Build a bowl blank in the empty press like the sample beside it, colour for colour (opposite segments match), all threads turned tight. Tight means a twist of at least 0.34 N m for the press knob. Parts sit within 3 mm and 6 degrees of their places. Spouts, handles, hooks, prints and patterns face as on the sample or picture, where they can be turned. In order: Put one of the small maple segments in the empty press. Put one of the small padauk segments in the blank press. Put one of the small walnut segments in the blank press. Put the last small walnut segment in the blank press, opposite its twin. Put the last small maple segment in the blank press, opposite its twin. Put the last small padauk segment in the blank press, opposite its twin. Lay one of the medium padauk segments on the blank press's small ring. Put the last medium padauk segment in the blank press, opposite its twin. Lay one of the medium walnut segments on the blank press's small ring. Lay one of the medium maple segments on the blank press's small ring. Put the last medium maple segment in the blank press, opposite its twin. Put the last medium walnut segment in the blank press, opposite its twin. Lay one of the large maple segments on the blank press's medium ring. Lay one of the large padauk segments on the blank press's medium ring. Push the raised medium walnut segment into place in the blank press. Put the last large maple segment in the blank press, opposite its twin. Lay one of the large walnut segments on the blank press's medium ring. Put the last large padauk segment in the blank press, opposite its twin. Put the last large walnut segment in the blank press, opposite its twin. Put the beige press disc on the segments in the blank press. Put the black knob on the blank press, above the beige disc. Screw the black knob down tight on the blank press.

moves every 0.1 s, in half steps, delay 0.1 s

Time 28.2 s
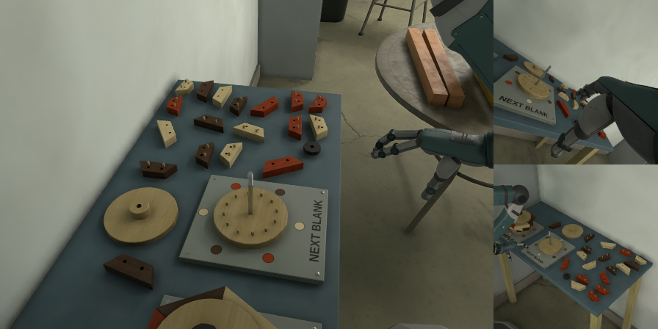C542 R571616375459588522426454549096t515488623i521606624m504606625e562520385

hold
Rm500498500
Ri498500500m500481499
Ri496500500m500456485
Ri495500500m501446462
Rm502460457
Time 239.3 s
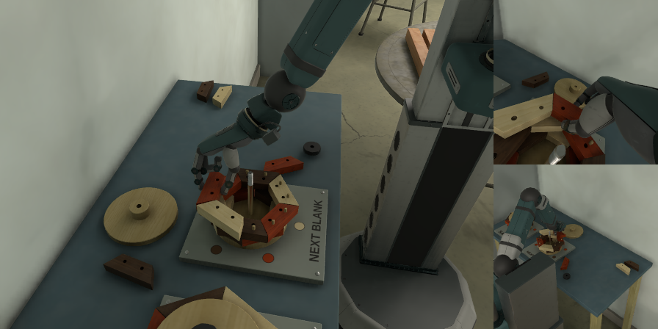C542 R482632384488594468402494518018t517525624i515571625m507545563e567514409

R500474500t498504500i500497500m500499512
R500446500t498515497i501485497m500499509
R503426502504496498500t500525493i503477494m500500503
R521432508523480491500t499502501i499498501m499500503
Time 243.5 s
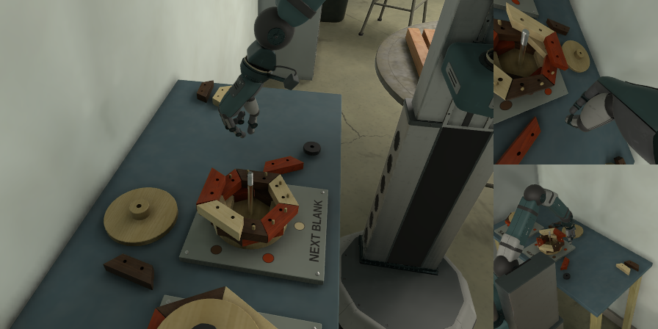C542 R498624423523596516406526479000t515537624i516557625m506544574e575503424

R471506638494542513500
R472508637494542513500
R472510637494540513500
R472512637496540514500
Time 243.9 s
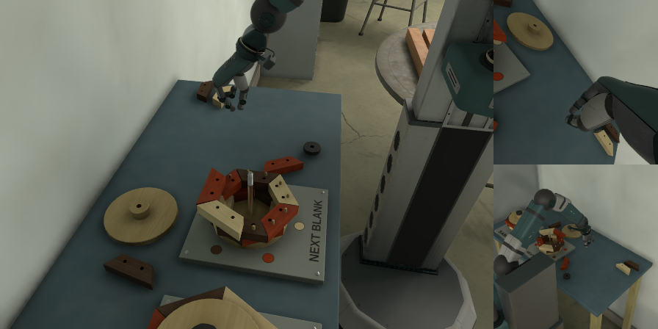C542 R492625450518598504402517509000t515537624i516557625m506544574e573506437

R474516635496538514500
R474520635495538516500
R473524632495536516500
R475530629498532515500
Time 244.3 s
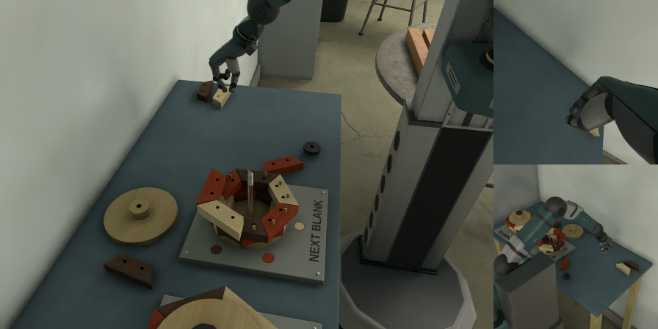C542 R487628474510599497406510532000t515537624i516557625m506544574e571514449

R477536618498530515500
R483544598497524512500
R486546574499518509500
R492538542501510506500
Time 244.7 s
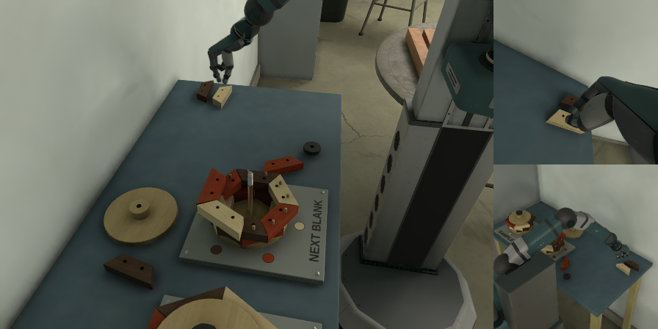C542 R481636501498600493416502555000t515537624i516557625m506544574e568526460

R497528519501504503500
R501516506
R501506503
hold
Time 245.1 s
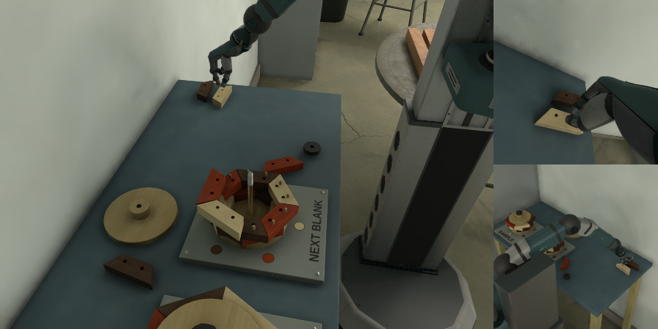C542 R480642506495600493419500559000t515537624i516557625m506544574e567533463

hold
R500512500
R500524500
R500530500
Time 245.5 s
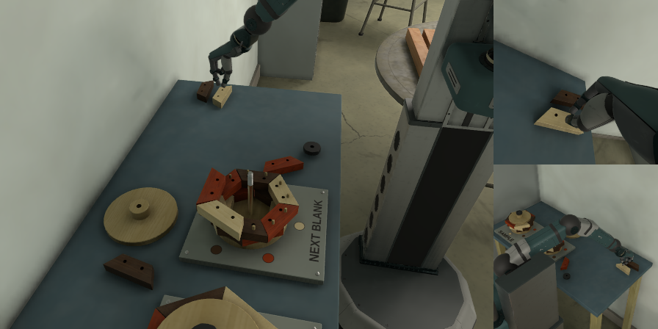C542 R480643507495600493419500559000t515537624i516557625m506544574e566534464

R500524500
R501516498
R501508498
R507504497
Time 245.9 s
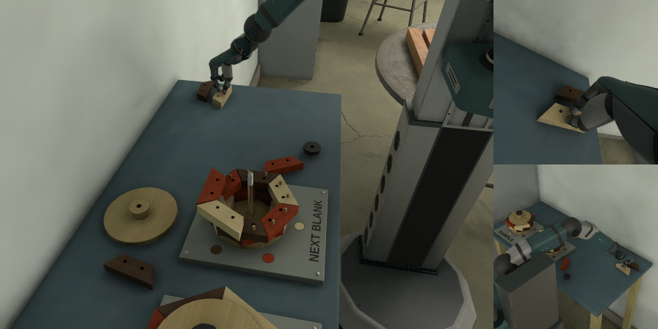C542 R480648507495600493419500559000t515537624i516557625m506544574e565537464

R514504497i500499500
R525504494t501506498i501493498m500500499
R532504494t501512496i502487495m500500497
R529504495501500498500t501513496i502487495
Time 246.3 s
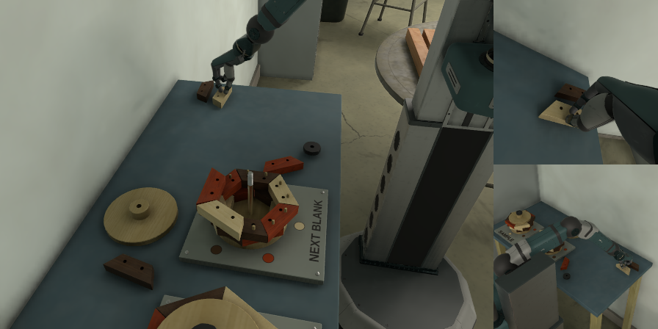C542 R482648506495600493419500559000t515539624i516555625m506544574e566535464

R522502495t501509497i502491497m500500497
R511498498t501508497i501492497m500500497
R504492500t500496501i499505501m500500502
R502476501m500500502
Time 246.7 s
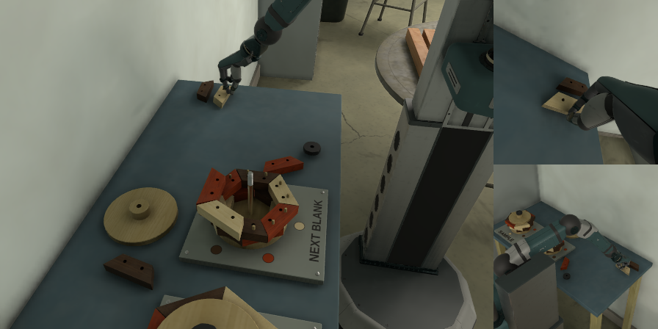C542 R487648505495600494419500559000t515542623i517552624m506544570e567532464

R500462500m500500502
R500470500t500498501i500501501m500500502
hold
Rm500500502
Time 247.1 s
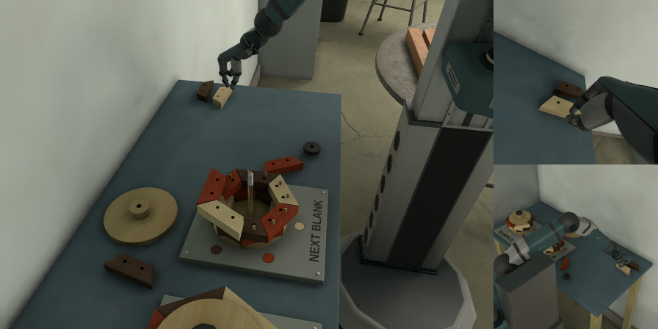C542 R487642505495600494419500559000t515538624i516556625m506544572e569528463

hold
R498498499
R485492502
R471486505499500502500
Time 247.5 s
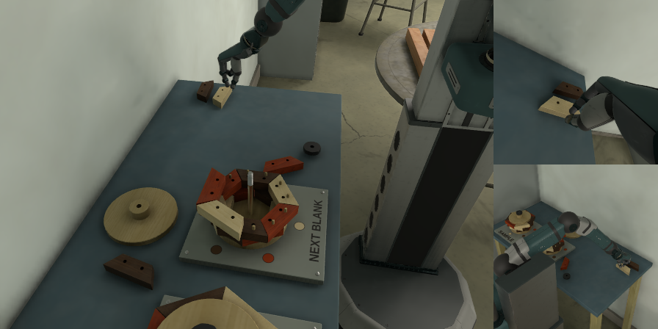C542 R487642505495600494419500559000t515537624i516556626m506544574e569528463

R465494506
R470506507
R481508504
hold
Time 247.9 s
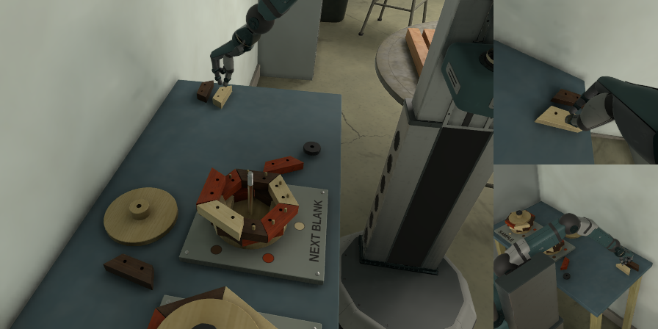C542 R481641506495600493419500559000t515537624i516556626m506544574e567532463

hold
hold
R503514499
R503526499
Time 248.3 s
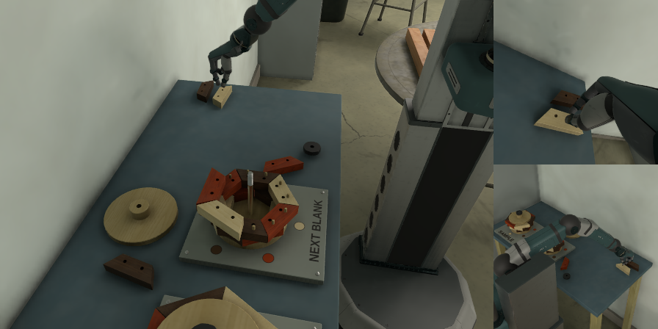C542 R480642507495600493419500559000t515537624i516556626m506544574e566533463

R501530498
R500524500
R500518500
R502508501
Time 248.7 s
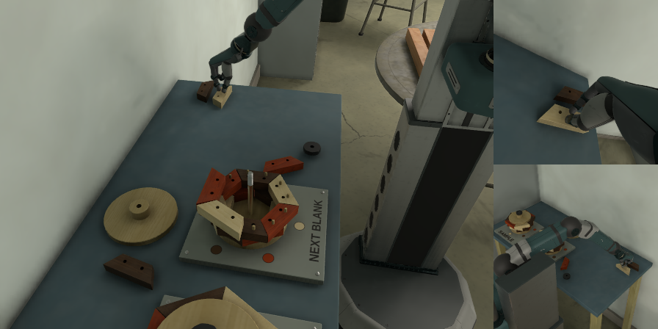C542 R480647506495600493419500559000t515537624i516556626m506544574e565537464

R508506498
R514506497i500501500
R525506494
R533506493
